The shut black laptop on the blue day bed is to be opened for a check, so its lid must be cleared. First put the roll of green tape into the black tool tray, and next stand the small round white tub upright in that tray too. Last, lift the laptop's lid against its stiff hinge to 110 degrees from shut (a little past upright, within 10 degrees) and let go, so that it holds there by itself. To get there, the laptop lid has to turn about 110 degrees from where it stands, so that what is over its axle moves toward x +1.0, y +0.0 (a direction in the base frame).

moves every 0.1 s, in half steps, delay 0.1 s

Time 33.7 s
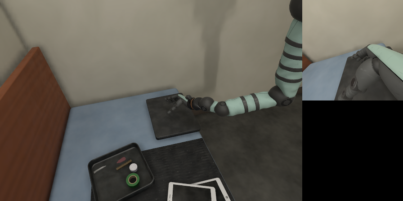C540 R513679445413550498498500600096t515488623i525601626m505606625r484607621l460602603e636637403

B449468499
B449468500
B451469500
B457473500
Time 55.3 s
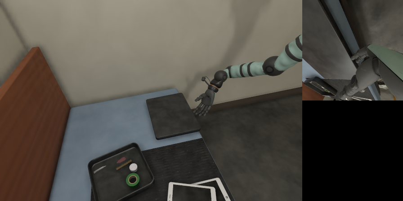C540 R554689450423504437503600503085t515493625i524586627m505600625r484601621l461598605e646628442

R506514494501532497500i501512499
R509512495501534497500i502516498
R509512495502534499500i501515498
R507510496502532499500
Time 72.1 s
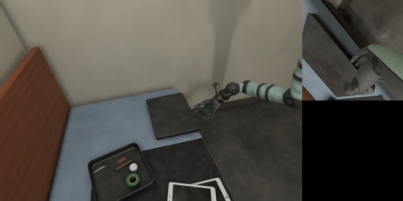C540 R552693446405511472502596529063t515508625i524587625m505585625r489540566l473538560e646637396

R491500489533500508500i499485499
R492500491534498510500
R493500492531498509500i499485499
R492498495520500506500i499484499
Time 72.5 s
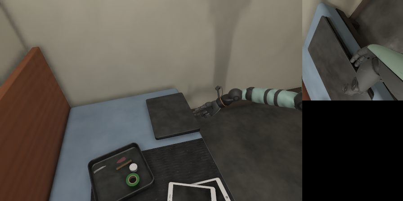C540 R552695444404513474497585553062t515508625i524587625m505583625r489540566l473538560e654636388

Rm500503500
Rm500504500
R494492501i498484500
hold
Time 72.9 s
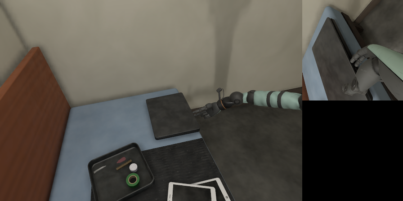C540 R552695443404514475497582557063t515508625i524586625m505586625r489540566l473538560e655635387

Ri499484499m500500501
hold
Rm500499500
R494492501501498502500
R494492506488498500500
R496492509476500498500
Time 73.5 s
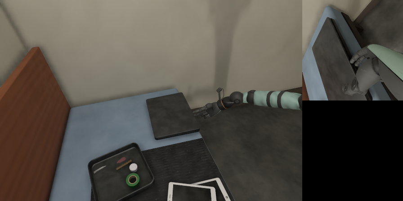C540 R552695443404514475497582557062t515508625i524585626m505586625r489540566l473538560e655635387

R497492514470502497500
R497492514467504496500i499486498
R497492514467504496500
R497494514470504497500i499487498
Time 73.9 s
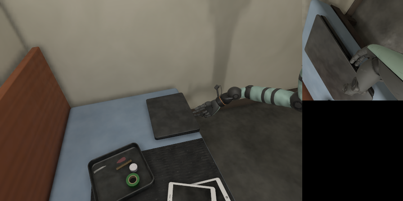C540 R552694445404510474501594534062t515508625i524584626m505586625r489540566l473538560e648637394

R496496512475506497500
R495496510480506498500i499488499
R495498508488504500500i499490499
R494498506
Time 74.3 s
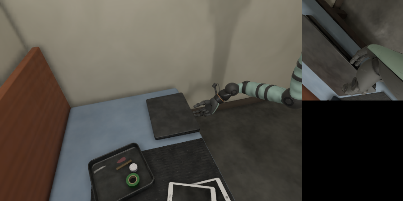C540 R551694447403508475504599517061t515508625i524582625m505586625r489540566l473538560e645638399

R495496503501502502500i499492499
hold
R495498503i499493500
hold
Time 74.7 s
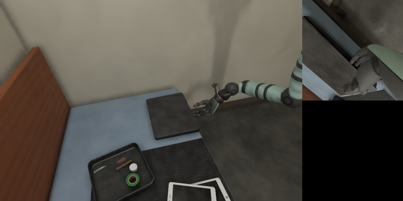C540 R551693447403508476504599515061t515508625i524582625m505586625r489540566l473538560e645638399

Ri499494500
hold
Ri500495500
Ri500496500
hold
Ri500497500
R494498501
R493498500507502503500i500498500
R493500497514504503500
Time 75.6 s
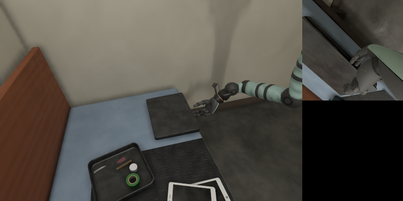C540 R551693447403508477504599517061t515508625i524583625m505586625r489540566l473538560e645638398

R493500492519506505500i500498500
R494500490526504508500
R493498488529502508500i500498500
R493498488531502509500
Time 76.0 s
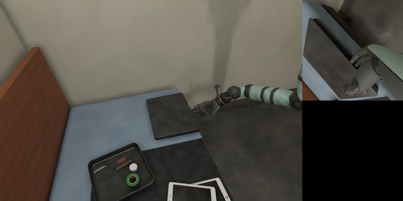C540 R551694446402508481501595531062t515508625i524586625m505584625r489540566l473538560e649637392

R494500487534500510500
R494500487536500509500
R494500490537500508500i499492500m500503501
R494500490538500509500i499490500
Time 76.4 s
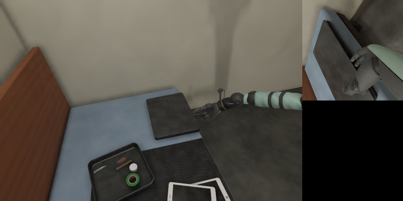C540 R551694443402507483497583556064t515508625i525591625m505583624r489540566l473538560e659635387

R494500490538500509500i499487501m500505502
R494500490538500509500i499486500
R494502490538500509500i498484500m500507502
R494502490539500511500i498483500m500508502
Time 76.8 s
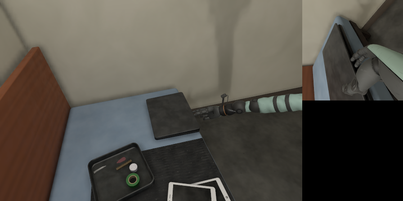C540 R552695441401507485493567574063t515508625i525592625m505581624r489540566l473538560e664634389

R494502490539500511500i498481500m500510502
R495502491537500508500i498480499m500512502
R496500493525500506500i498479499m500513502
Ri498480498m500513501
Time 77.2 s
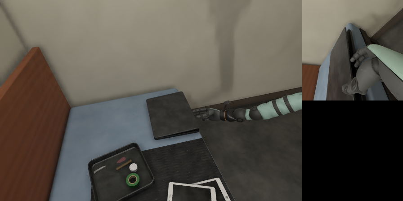C540 R552696439401505487490546588061t515508625i524586625m505582625r489540566l473538560e666634397

Ri499485499m500512501
Ri500497500
R497504499502498499500i500502501m500504500
Ri500505501m500503500
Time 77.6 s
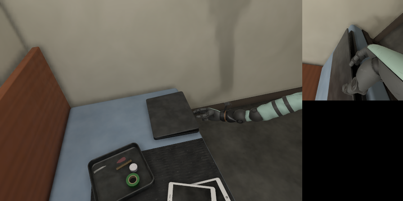C540 R552696439401504487490544589058t515508625i523572624m505590626r489540566l473538560e666635397

Ri501508501m500502500
Ri501510501m500500499
Ri501510501m500499500
R499504498i501509500m500498500
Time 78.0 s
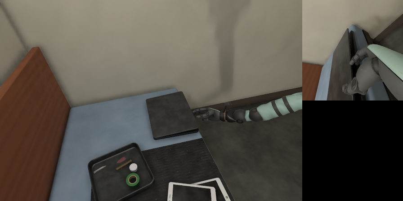C540 R551696439401504486489543589062t515508625i523579625m505591626r489540566l473538560e666635397

R504504500i501507500m500496500
R510502501i501505500m500496500
R511496503492506498500i500501500
R507490503481514495500t500498500i500501500m500500499
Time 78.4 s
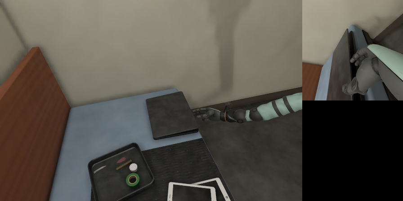C540 R553695439401504488491546588064t515508625i524587626m505586626r489540566l473538560e668634397

R502488508471514492500t500496500i500502500m500503500
R500486512468508489500m500503500
R499486510466506490500
R498488508465506488500
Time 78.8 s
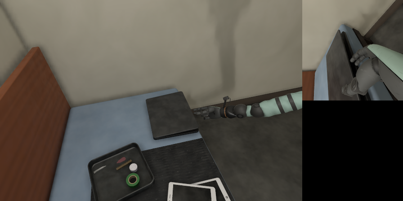C540 R553693441401509494502566575069t514505625i524589626m505589626r489540566l473538560e671633395

R496490512465504488500
R494490513465504488500
R494490513465502488500
R494492513466502490500
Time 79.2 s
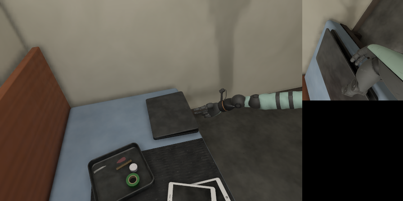C540 R552691444401515494509581558070t514505625i524589626m505589626r489540566l473538560e668633390

R495494515464502491500
R495496515465500493500
R493498516465498493500
R492500514464498494500
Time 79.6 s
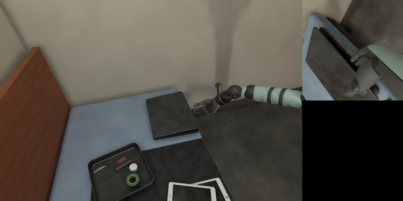C540 R551690447402519491515593534070t514505625i524589626m505589626r489540566l473538560e658635388

R492500514469498495500
R490500511474498495500
R488500503484498496500
R486500499
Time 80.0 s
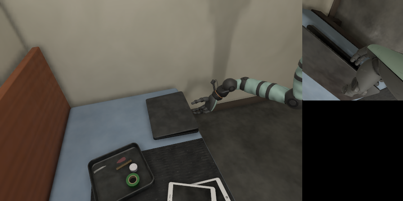C540 R549690449403521486519597513070t514505625i524589626m505589626r489540566l473538560e647637396

R487502494498500501500
R488502496
R488500500500500500500
R488498500
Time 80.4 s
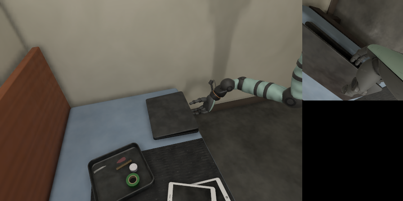C540 R546690449403520486519598512070t514505625i524589626m505589626r489540566l473538560e646638399

hold
hold
Ri500499500
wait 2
R499500494511500503500i500499500
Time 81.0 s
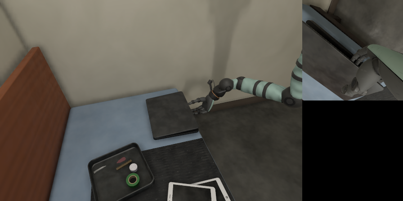C540 R545690448403520486519597512070t514504625i524590626m505589626r489540566l473538560e646638400

R498502489524500504500
R500504484528500504500i500498500
R501504486531500505500
R502504487535500507500
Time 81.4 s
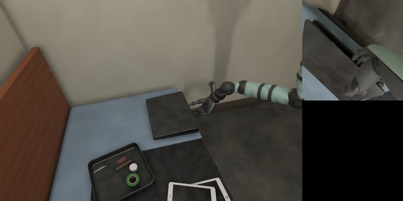C540 R545691446403520488516595528070t514504625i524590625m505588625r489540566l473538560e654637394

R501506486535502507500i500497500m500503500
R501506486535502507500
R501506486537500508500m500505500
R501508486537500508500i499494500m500506500
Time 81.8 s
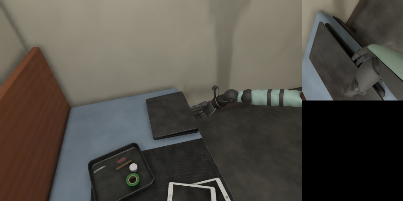C540 R546692444402518493513586549069t514504625i525592625m505585625r489540566l473538560e661635393

R501510486536500506500m500508500
R501510486535500507500i499491501
R501512486536500509500i499490501m500511501
R499512487537502508500i499488501m500513501
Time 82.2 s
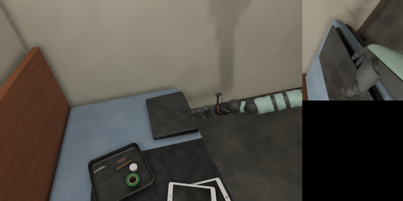C540 R546693441401515498509570571070t514504625i525595625m505583624r489540566l473538560e666635400

R499512487536502506500i499485501m500515501
R499512487535500507500i498484501m500518501
R499512487532498506500i498482501m500519501
R497508490521498504500i498481501m500521501
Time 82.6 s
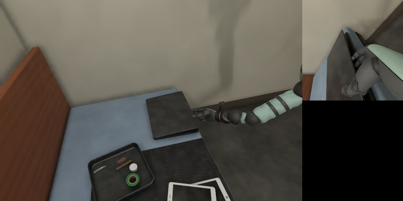C540 R547695439401510502507548587070t514504625i525596625m505581624r489540566l473538560e661636407

R497504495508500502500i498480500m500522500
Ri498479500m500523500
Ri498479500m500522499
Rm500523499
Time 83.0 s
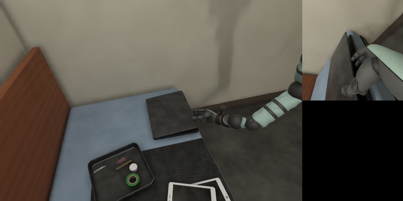C540 R547696438400509503506539592069t514504625i525591625m505586625r489540566l473538560e658637408

Ri498480500
Ri498480499m500523498
Rm500523498
R493502497496498500500m500523498
R494498501483498499500
R494494506470500497500m500522498
